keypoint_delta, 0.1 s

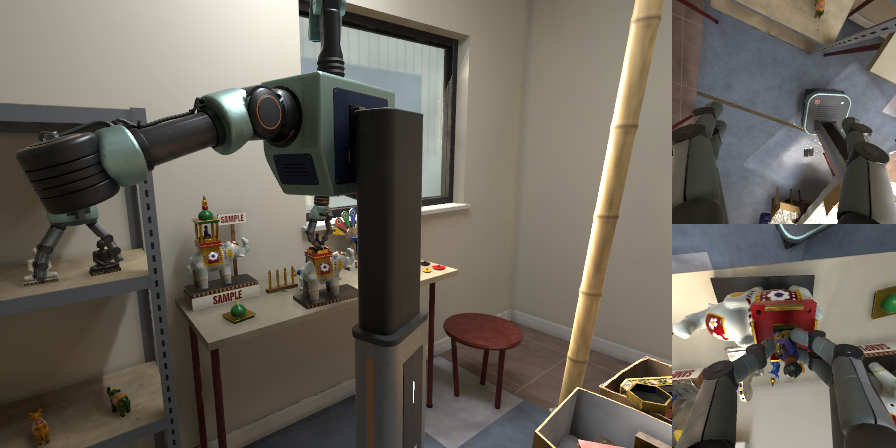R -73 315 1402, -10 99 6, -84 -5 -54, 15, tips 0 -17 145, 12 15 147, -12 16 146. L -558 212 777, 0 100 1, 59 -1 81, 126, tips 0 75 145, 12 -74 147, -12 -74 147. Base. Camera 550, 0 17 98, 100 2 0

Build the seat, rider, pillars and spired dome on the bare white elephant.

R500503500487500493512501509t500507498i500495498m500496499 L500500500 B500500500
